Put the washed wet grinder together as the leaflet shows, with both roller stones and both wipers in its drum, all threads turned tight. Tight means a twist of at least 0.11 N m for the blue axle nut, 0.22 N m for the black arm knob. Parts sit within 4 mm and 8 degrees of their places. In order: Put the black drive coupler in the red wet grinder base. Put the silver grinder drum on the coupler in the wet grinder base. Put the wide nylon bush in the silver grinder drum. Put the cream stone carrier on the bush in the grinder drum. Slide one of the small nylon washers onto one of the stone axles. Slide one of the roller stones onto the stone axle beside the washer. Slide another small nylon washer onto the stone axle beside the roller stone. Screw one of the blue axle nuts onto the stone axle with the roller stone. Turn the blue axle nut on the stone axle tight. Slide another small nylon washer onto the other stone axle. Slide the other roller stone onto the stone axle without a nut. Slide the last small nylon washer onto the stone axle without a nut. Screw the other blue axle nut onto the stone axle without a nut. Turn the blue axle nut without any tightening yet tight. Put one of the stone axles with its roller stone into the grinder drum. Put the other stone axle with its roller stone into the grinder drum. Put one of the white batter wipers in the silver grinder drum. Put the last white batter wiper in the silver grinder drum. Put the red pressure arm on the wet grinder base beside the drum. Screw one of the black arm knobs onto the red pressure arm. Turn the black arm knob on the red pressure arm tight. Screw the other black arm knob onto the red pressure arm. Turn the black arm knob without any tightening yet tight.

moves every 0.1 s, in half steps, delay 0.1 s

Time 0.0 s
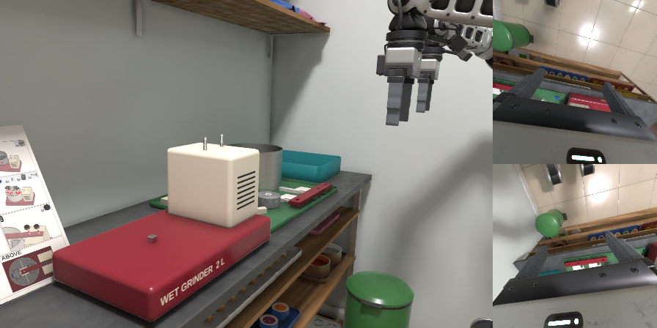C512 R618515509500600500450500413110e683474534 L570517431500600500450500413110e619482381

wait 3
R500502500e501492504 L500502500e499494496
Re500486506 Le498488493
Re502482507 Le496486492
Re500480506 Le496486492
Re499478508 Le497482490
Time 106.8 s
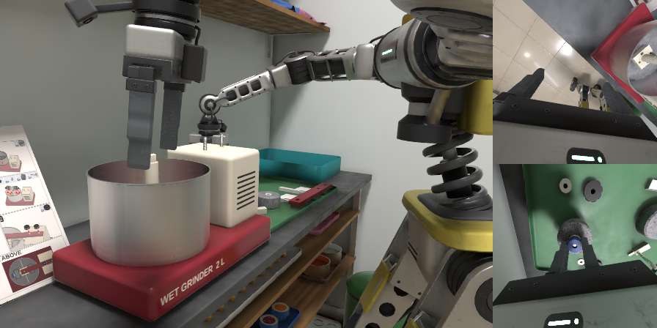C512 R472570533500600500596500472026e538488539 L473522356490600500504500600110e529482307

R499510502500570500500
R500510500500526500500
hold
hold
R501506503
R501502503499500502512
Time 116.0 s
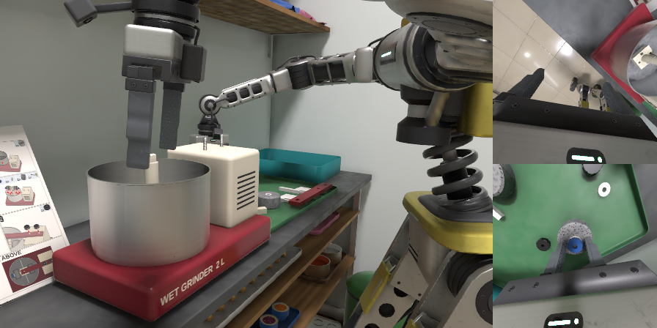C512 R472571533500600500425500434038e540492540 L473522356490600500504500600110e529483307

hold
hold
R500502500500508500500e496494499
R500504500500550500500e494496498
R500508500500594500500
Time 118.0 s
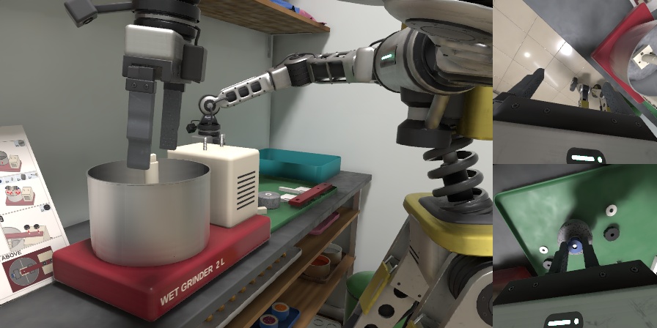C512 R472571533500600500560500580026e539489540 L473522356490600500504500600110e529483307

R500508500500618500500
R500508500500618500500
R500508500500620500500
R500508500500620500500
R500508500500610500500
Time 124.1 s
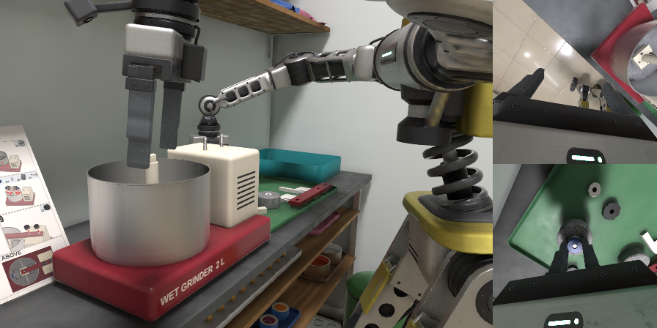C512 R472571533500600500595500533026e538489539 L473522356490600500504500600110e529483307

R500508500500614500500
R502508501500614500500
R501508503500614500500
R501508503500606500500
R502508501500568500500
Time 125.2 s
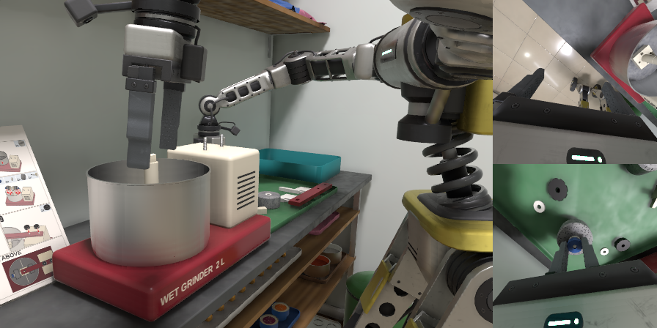C512 R472571533500600500560500420026e538488539 L473522356490600500504500600110e529482307

hold
R500500500500500500510
hold
hold
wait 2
R500486500
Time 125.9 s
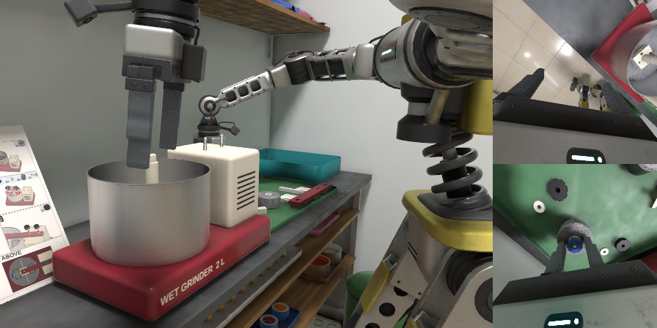C512 R472571533500600500560500420036e538488539 L473522356490600500504500600110e529482307

R502468501
R503464510500490500500
R504472518500476500500
R509492529500458500500
R512508540500442500506
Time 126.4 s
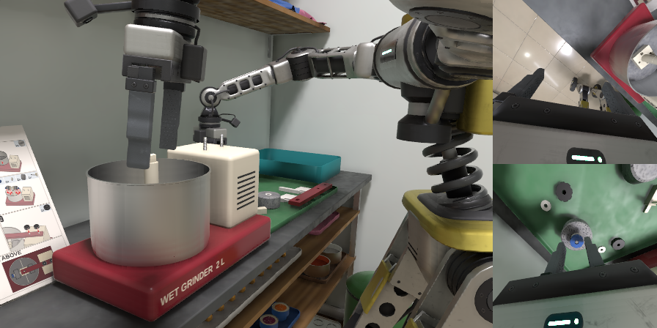C512 R472565535500600500567500426036e540485541 L473522356490600500504500600110e529482307

R513524543500432500500
R511534542500430500500
R511538542500428500500
R513536541500428500500
R511532536502434501500
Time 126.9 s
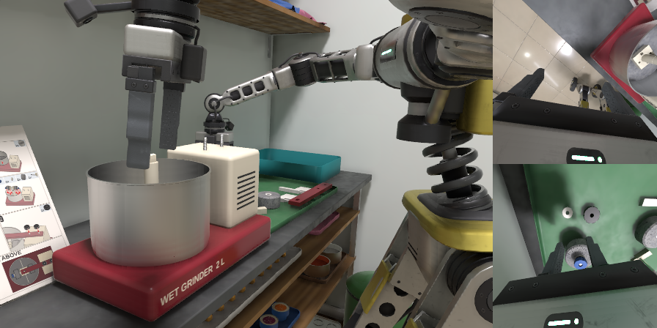C512 R475571546500600499598500478042e542489542 L473522356490600500504500600110e529482307

R510530533502442501500
R507528523500458500500
R504526514500474500500
R502518507500486500500
hold
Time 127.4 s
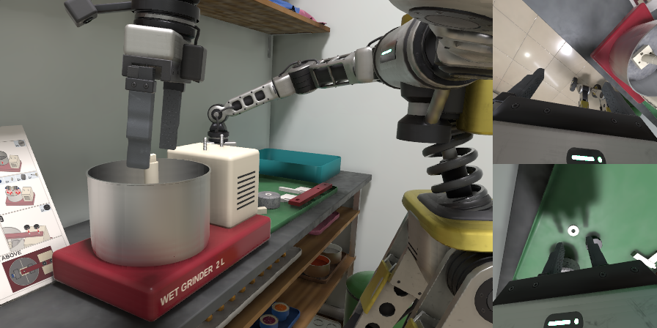C512 R478579554500600500597500524042e542495542 L473522356490600500504500600110e529482307

hold
hold
R497516508
R495532515
R494536513
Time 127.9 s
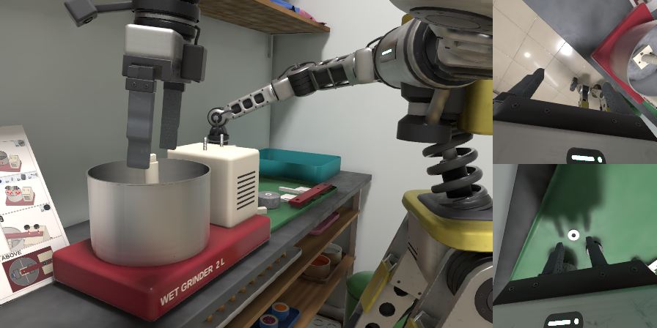C512 R477582555500600500597500526042e542496541 L473522356490600500504500600110e529482307

R497530509501500503500
R499518504
hold
hold
R500500500500500500460
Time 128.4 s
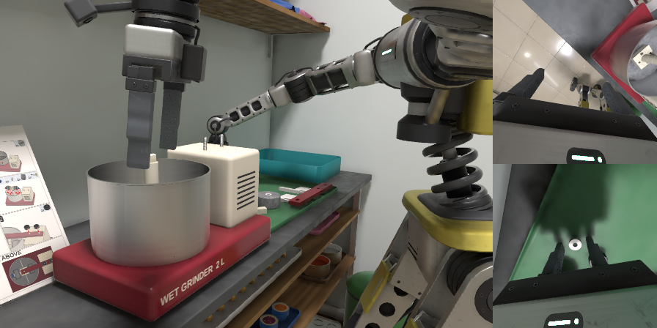C512 R477588557499600500597501526042e539501538 L473522356490600500504500600110e529482307

R500500500500500500460
R500500500500500500469
hold
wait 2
R501480498
R504458495500498500500
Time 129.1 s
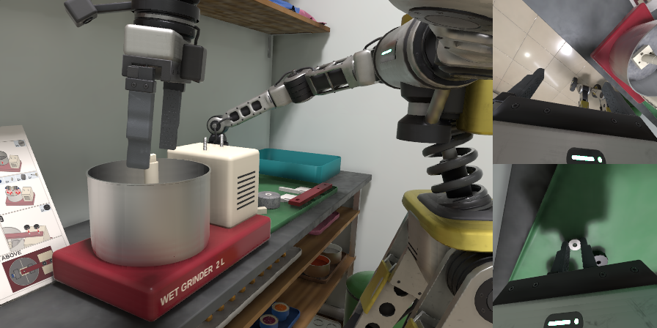C512 R477588557499600500597501526021e539501538 L473522356490600500504500600110e529482307

R514436479500484500500
R525424458501468498500e543442536
R538424439501456498500e555444536
R548434423498448499500e557458532
R553450415498444499500
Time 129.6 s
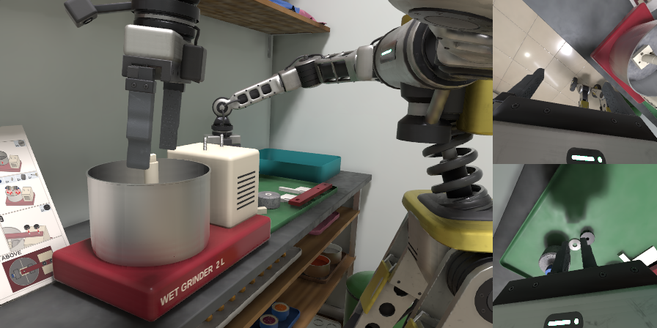C512 R482571548499600501589500545021e549488546 L473522356490600500504500600110e529482307

R555464407498444499500
R557480403499446497500
R557492401499446497500
R559498402500446500500
R557500403500448500500
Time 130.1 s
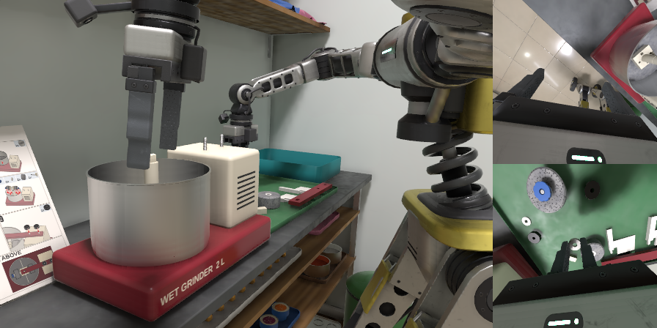C512 R497562524499600500555500583021e560484551 L473522356490600500504500600110e530482307

R550500416498456499500
R541502432498464499500e489494496 Le499500502
R528508455498476499500
R515514474500486500500
R506512487
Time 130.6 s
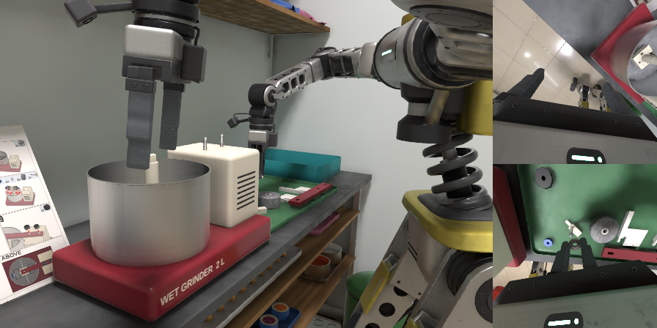C512 R509563504499600500521501598021e559484551 L473522356490600500504500600110e530482307

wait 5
R499500502
hold
hold
hold
R493506502
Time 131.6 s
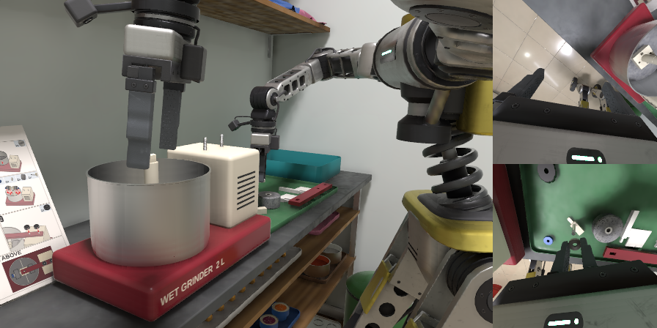C512 R510564502499600500518501598021e558484551 L473522356490600500504500600110e530482307

R486512504
R484512503
R487510502
R491512501500498500500
R497514501
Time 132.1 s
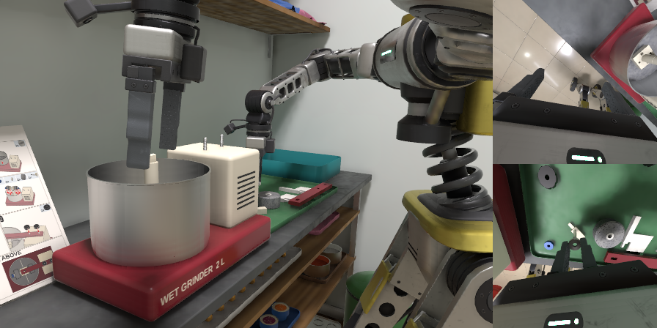C512 R507567503499600499518501598021e556485550 L473522356490600500504500600110e530482307

R500514500
R500518500
R500528500
R500536500
R500542500
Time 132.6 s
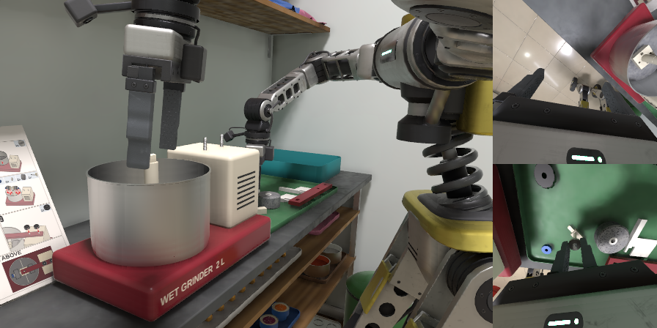C512 R507573503499600500517500598021e554487549 L473522356490600500504500600110e530482307

R500544500
R500542500
R500536500
R500520500
hold
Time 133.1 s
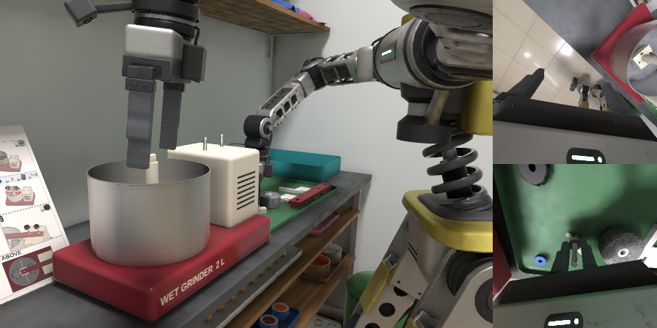C512 R507584503499600500517501598021e551491547 L473522356490600500504500600110e530482307

hold
R502502501501500498514
hold
hold
hold
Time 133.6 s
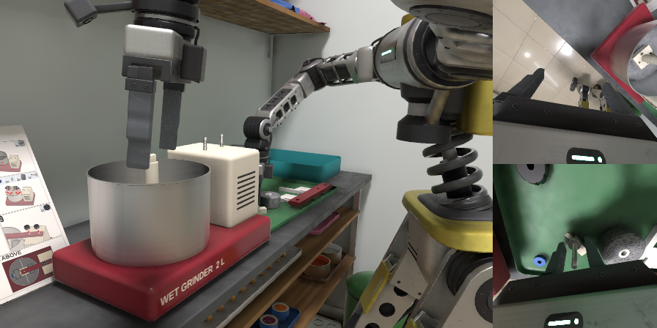C512 R507584503500600500517500598035e550492547 L473522356490600500504500600110e530482307

R500490500
R498472499
R498450499e512472508
R500432500
R504434506500498500500
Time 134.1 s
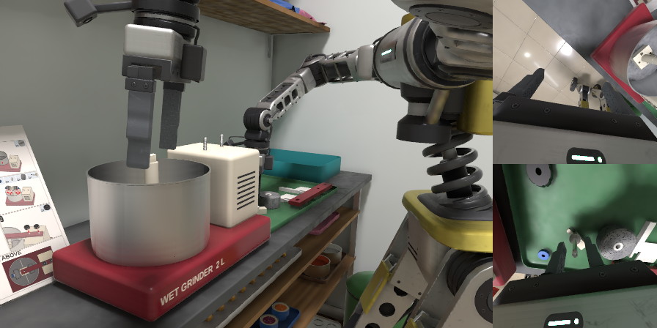C512 R507576503500600500517500598035e552489548 L473522356490600500504500600110e530482307

R512450515498492499500
R523476531500480500500
R535504550500466500500
R544520564501460498540
R545524564501460498540
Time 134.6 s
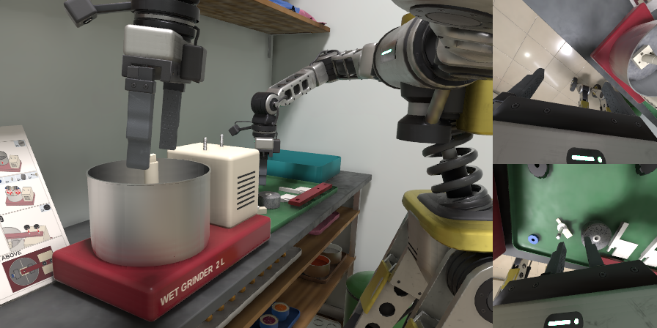C512 R513569511500600499499501600036e563486552 L473522356490600500504500600110e530481307

R540520554502464501540
R531514540502474501500
R517508523500484500500
R505504510
hold
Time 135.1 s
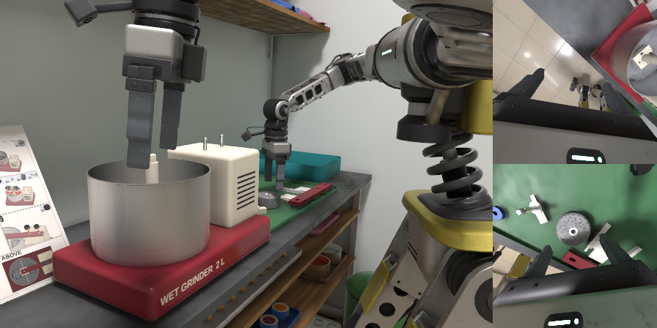C512 R521573523500600500474500597090e577487555 L473522356490600500504500600110e530481307

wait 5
R501500498
hold
hold
hold
R491512497
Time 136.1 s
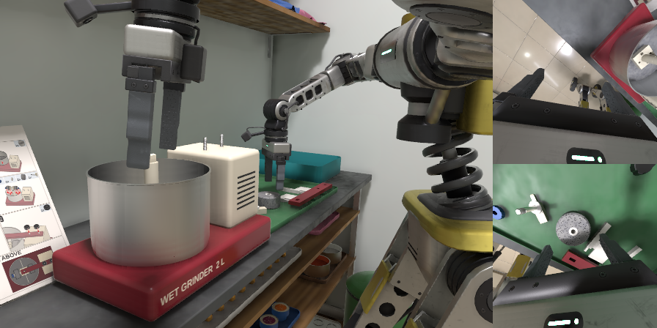C512 R521573522500600500474500597090e577487555 L473522356490600500504500600110e530481307

R480526495
R482542496
R489548496
R494544498e470502496
R497532501e479504495
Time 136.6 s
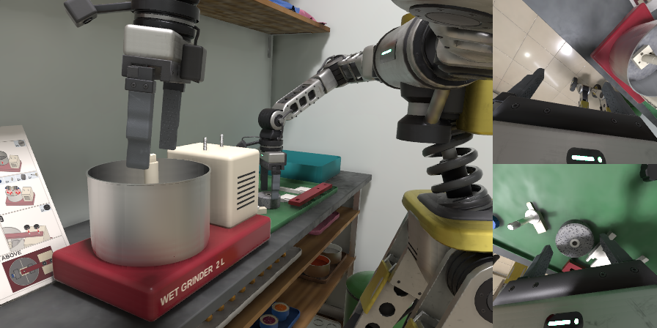C512 R517581521500600500474500597090e570489554 L473522356490600500504500600110e530481307

R497514501
hold
R500500500
R501500498500500500460
R501500498500500500460
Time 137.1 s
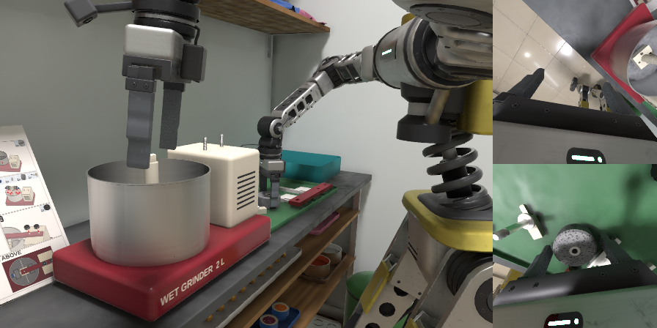C512 R517585521500600500474500597090e567489553 L473522356490600500504500600110e530481307

R500500500500500500460
R500500500500500500490
R500500500500500500490
R500500500500500500490
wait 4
R500482500
R501462498500498500500
R497436484500496500500
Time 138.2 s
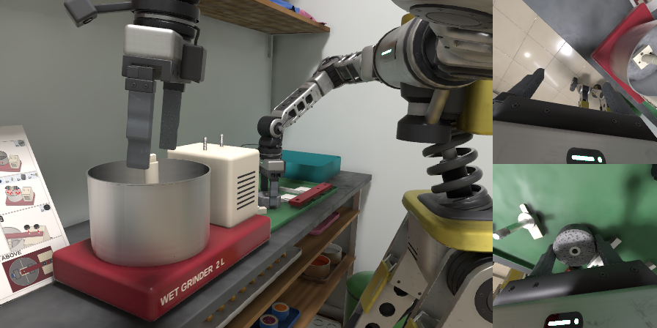C512 R517584521500600500474500597072e568489553 L473522356490600500504500600110e530481307

R498420470500492500500
R497416459500490500500
R497422454500488500500
R495442454500490500500
R495464458500492500500e475482493
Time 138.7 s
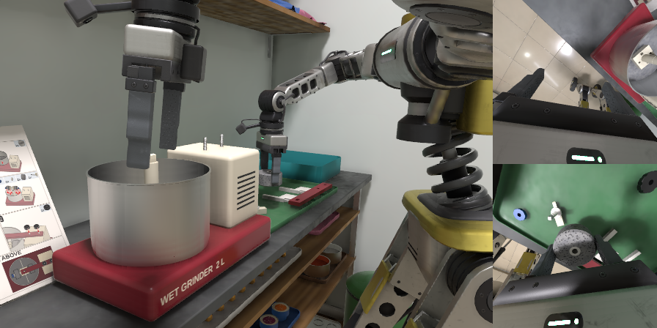C512 R517564513500600500467500594072e571485554 L473522356490600500504500600110e530481307

R497488472500494500500e475488493
R499506485
R501510492
hold
R500498500
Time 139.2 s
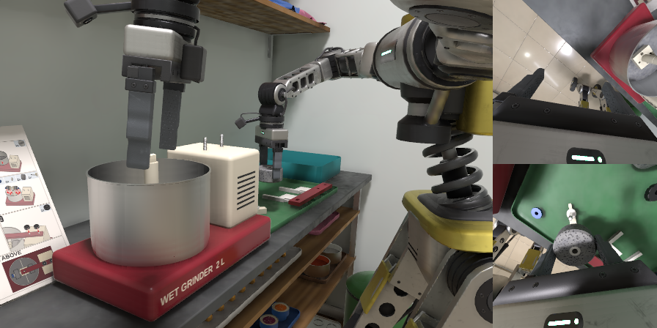C512 R516562506500600500463500593072e566483553 L473522356490600500504500600110e530482307

hold
hold
hold
R479502493
R460508486
R455510482
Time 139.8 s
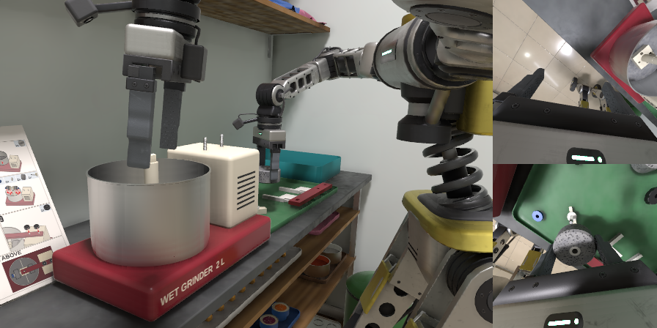C512 R513562505500600500463500593072e564483552 L473522356490600500504500600110e530482307

R461508484500498500500
R477508492
R492510497
R500512500
R500514500
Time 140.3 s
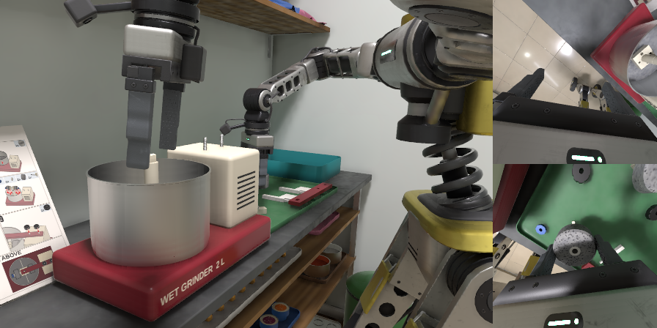C512 R506566503500600500462500593072e555484549 L473522356490600500504500600110e530482307

R500520500
R500530500
R500536500
R502540501
R501536498
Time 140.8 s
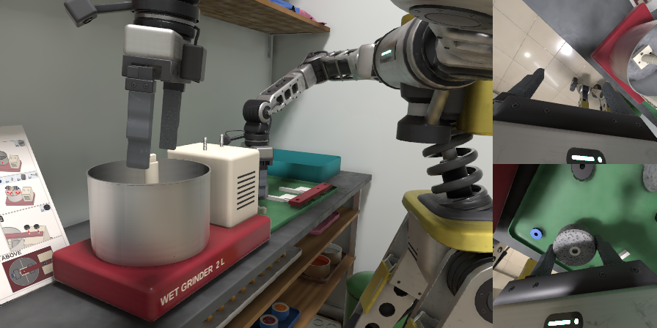C512 R506574503500600500462500593072e553487548 L473522356490600500504500600110e530482307

R500530500
R500516500
hold
hold
R500502500500500500514
hold
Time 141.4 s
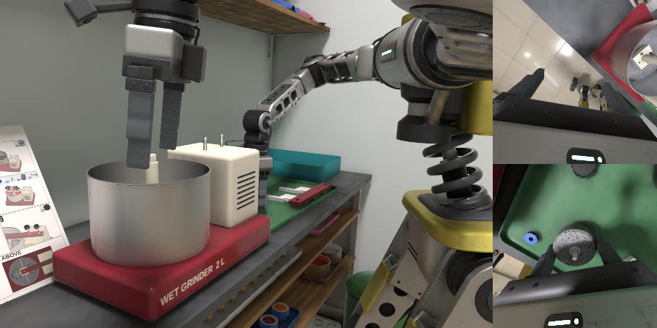C512 R506580503500600500462500593072e551489547 L473522356490600500504500600110e530482307

hold
hold
R501496498
R501478498
R497458501500502500500e509480505
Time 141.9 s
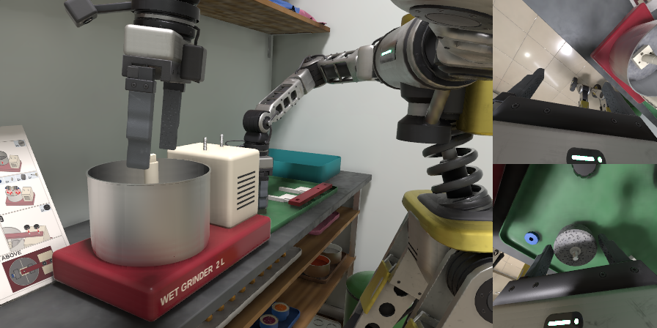C512 R507579503500600500462500593086e551489547 L473522356490600500504500600110e530482307

R486444504500506500500e505474504
R469442504500510500500e498476499
R438462508500518500500e471486486
R413490512501526498460e448498473
R400520514501530498460e431510461
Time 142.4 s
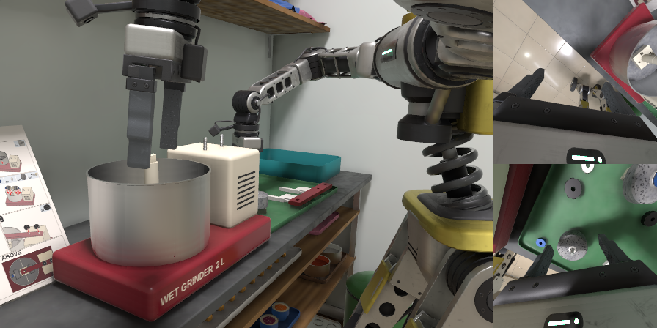C512 R497567504500600500473500596086e550484547 L473522356490600500504500600110e530481307

R399540516500530500460
R406546514499528502486
R420544512499524502500
R444538508501516503500
R469530504501508503500
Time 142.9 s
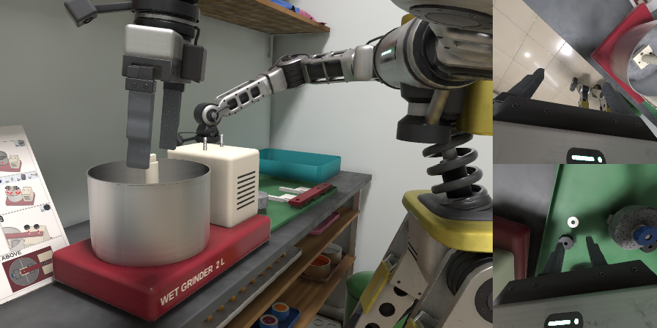C512 R472577507501600499498501600042e533491535 L473522356490600500504500600110e530482307

R487518502
hold
hold
hold
R491514501500502500500
R483530500
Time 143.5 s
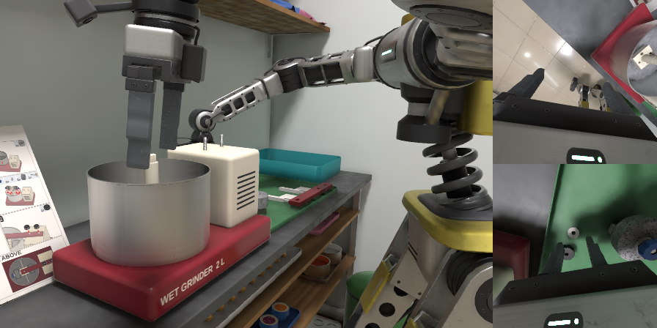C512 R470580508500600500500500600042e530494531 L473522356490600500504500600110e530482307

R484536499
R492532499
R498520499
hold
hold
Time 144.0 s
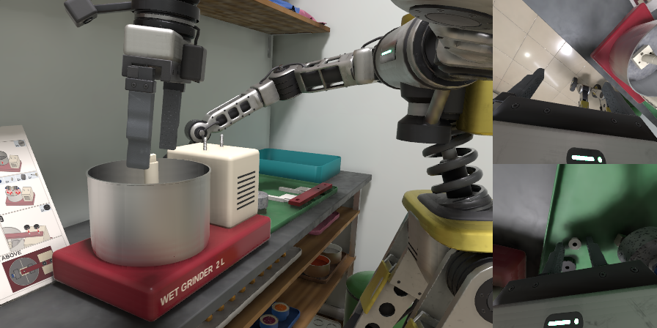C512 R467588508500600500500500600042e527499527 L473522356490600500504500600110e530482307

R500500500500500500460
R500500500500500500460
R500500500500500500479
hold
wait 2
R502478501
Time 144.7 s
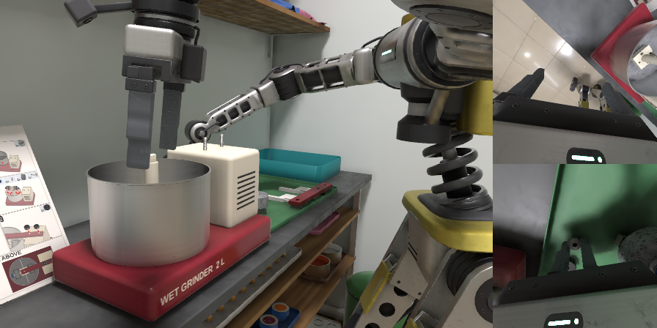C512 R467588508500600500500500600021e527499527 L473522356490600500504500600110e530482307

R509454499500496500500
R533442497500486500500
R563442494501474498500
R587442494501466498500
R600442492499462497500e569456558
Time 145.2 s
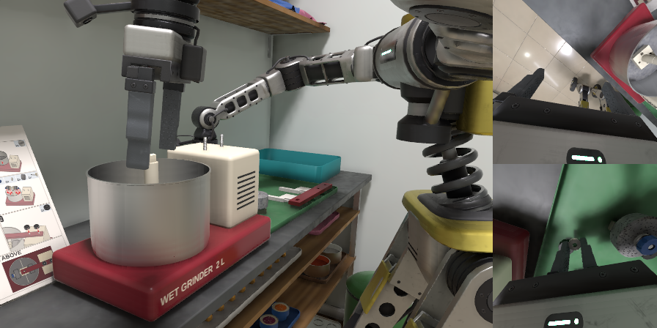C512 R474577507500600500490500599021e533491535 L473522356490600500504500600110e530482307

R606446492498460499500e577462554 Le500500500
R608452493499460497500
R600466492499464497500
R583484493501470498500
R556502496501480498500
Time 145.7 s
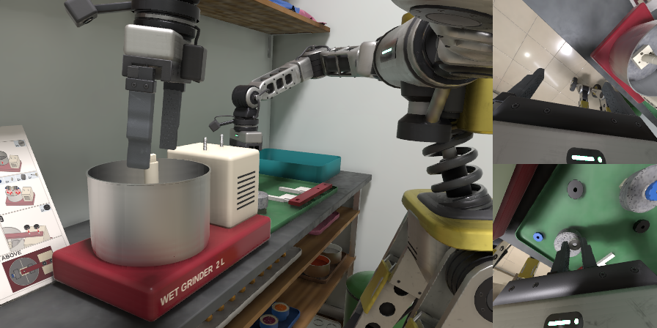C512 R501563505500600500456500590021e553483549 L473522356490600500504500600110e530482307

R532512498501488498500
R515510499
hold
R500500500498500499500
hold
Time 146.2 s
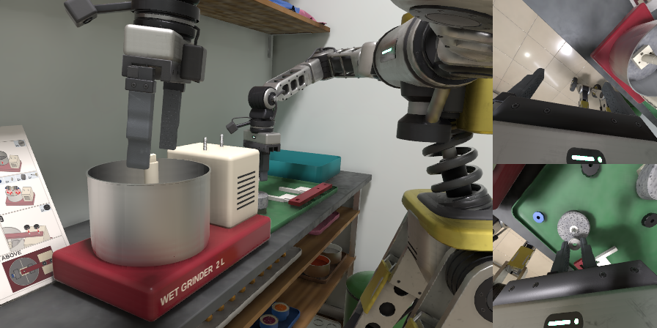C512 R510564505500600500447500585021e559484551 L473522356490600500504500600110e530482307

hold
R493506495
R486512493
R484514492
R487512494
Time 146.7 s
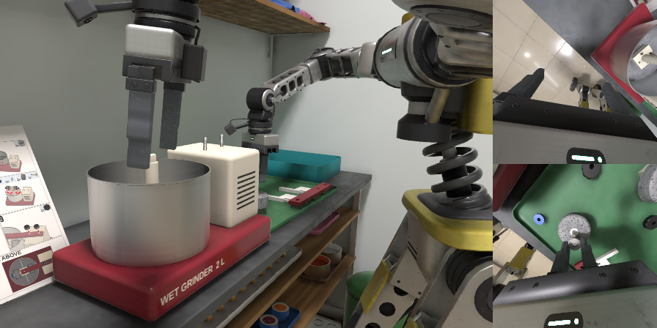C512 R508566504501600500447501585021e557484550 L473522356490600500504500600110e530482307

R493512495501500503500
R499514497
R500516500500500500500
R500518500
R500522500
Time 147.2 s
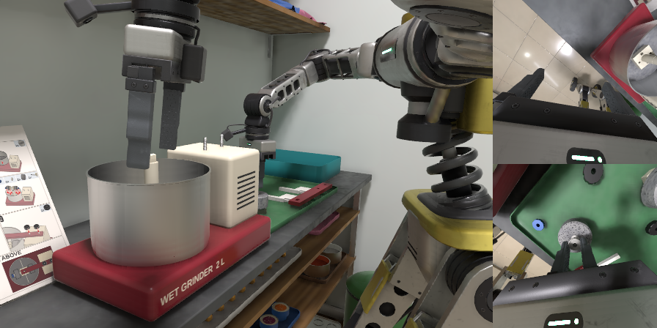C512 R507569503500600500447500585021e554486549 L473522356490600500504500600110e530482307

R500522500
R500514500
hold
hold
R500500500500500500514
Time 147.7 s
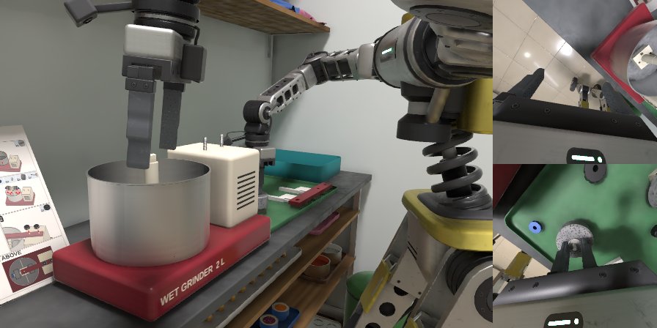C512 R507573503500600500447500585021e553487548 L473522356490600500504500600110e530482307

hold
hold
hold
R500496500
R500478500e501486503
R501458496500504500500
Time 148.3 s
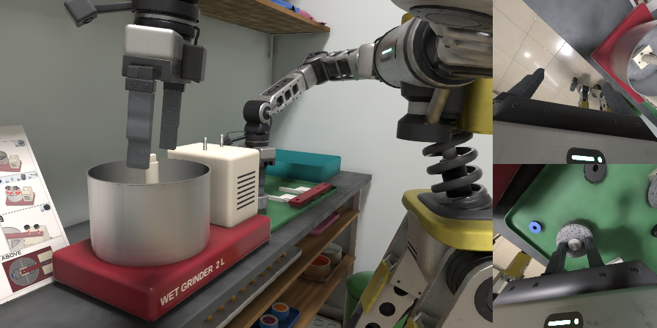C512 R507573503500600500447500585035e553487548 L473522356490600500504500600110e530482307

R507450475500516500500
R514456454500530500500
R518484436500542500500
R519520428500548500509
R517552434500548500500
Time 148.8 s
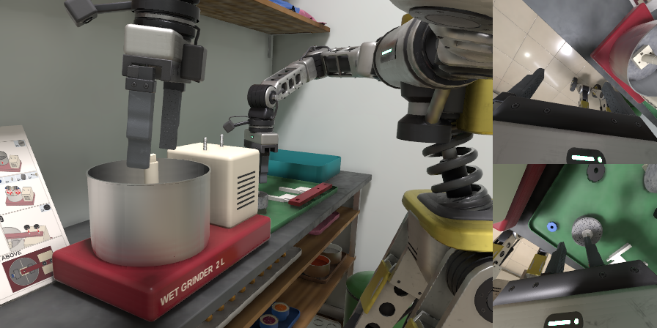C512 R509563494500600500465500594035e551484547 L473522356490600500504500600110e529482307

R515568446500544500500e448534467
R511560462500532500500e460526474
R507540475500520500500e476520483
R504520489500512500500
hold
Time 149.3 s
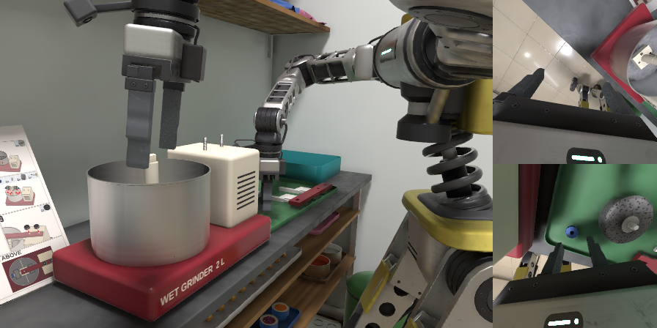C512 R513577481500600501498499600044e539491540 L473522356490600500504500600110e529482307

hold
hold
R490518499
R482538498498498499500
R484544499
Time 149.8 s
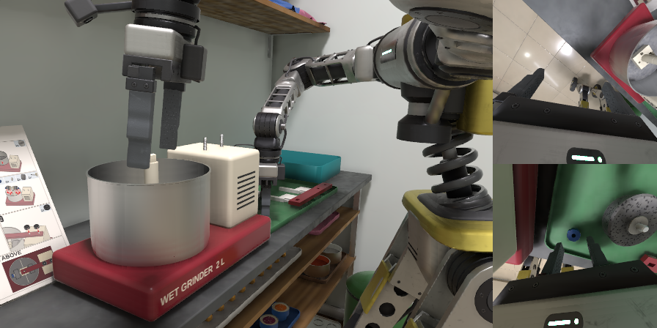C512 R512581480500600500500500600044e538492539 L473522356490600500504500600110e529482307

R492538499
R499522502
hold
R500500500
R500500500500500500460
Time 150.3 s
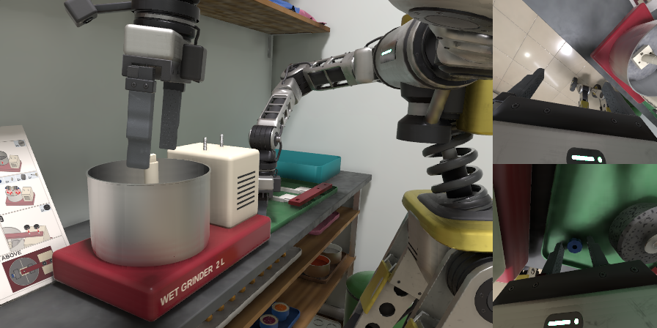C512 R510587480500600500500500600044e537496537 L473522356490600500504500600110e529482307

R500500500500500500460
R500500500500500500470
hold
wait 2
R500478500
R500452500
